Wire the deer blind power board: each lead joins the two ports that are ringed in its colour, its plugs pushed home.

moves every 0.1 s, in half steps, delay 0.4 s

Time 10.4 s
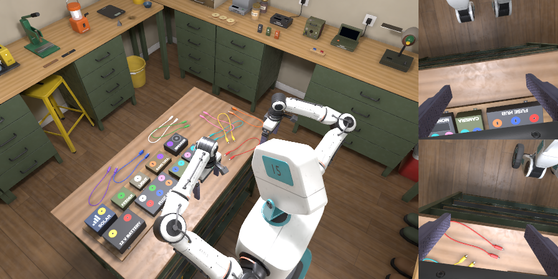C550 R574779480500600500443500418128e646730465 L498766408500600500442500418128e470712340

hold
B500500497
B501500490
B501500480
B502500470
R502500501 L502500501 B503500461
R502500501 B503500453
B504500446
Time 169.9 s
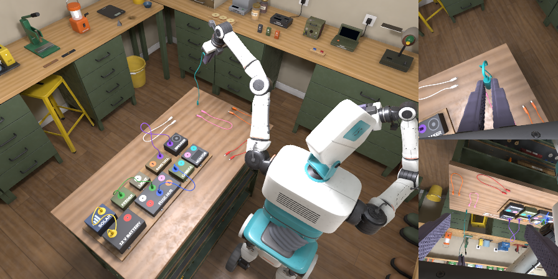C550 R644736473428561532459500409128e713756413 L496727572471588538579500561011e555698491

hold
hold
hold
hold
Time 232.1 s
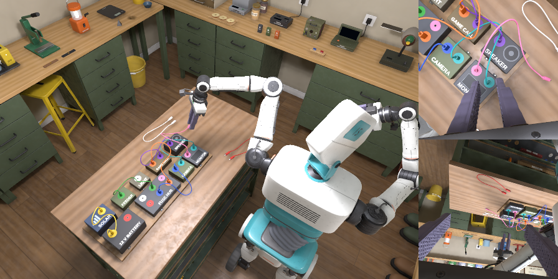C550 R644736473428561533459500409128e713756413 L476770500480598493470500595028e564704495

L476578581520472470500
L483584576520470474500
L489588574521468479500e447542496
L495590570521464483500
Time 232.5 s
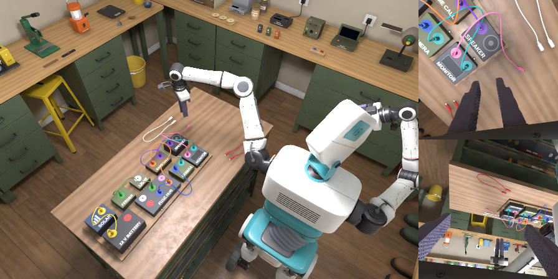C550 R644736473428561533459500409128e713756413 L467767516510599503455501589028e533705493

L501590566520462485500
L510584560517464488500
L517574549512466492500
L522558534511472496500
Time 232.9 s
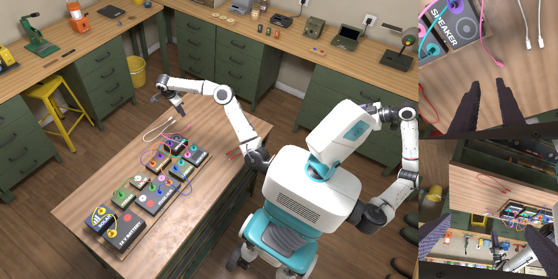C550 R644736473428561533459500409128e713756413 L463785532527594520436502577028e515715492

L521542521508480497500
L514522508503490499500
hold
hold
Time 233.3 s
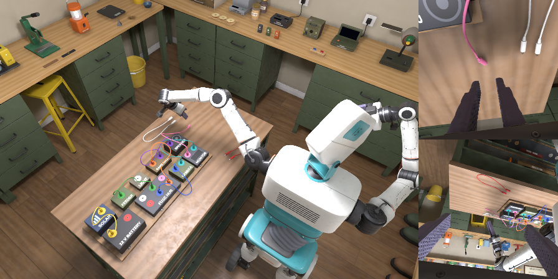C550 R643736473428562532459500409128e713756413 L465803545527588539417501556028e514720494

L500500500
L500504500500496500500
L507522499500482500500
L512542497499468502500
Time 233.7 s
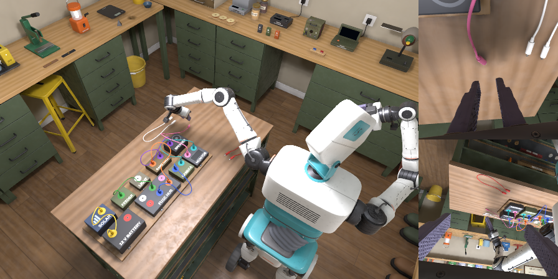C550 R644736473428562532459500409128e713756413 L468809547525586544412500548028e516719496

L511554496499462502500
L505556498497464501500
L501550498497478501500
L500540500
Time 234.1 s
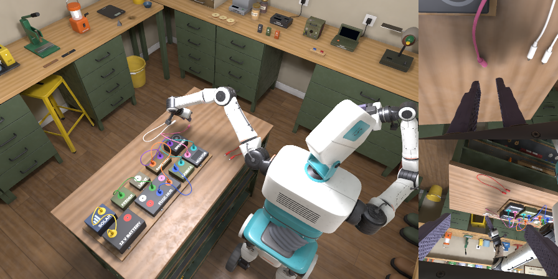C550 R643736473428562532459500409128e713756413 L469812547520587546408500540028e518719496

L500530500
L500520500500502500472
hold
L500502500500500500500
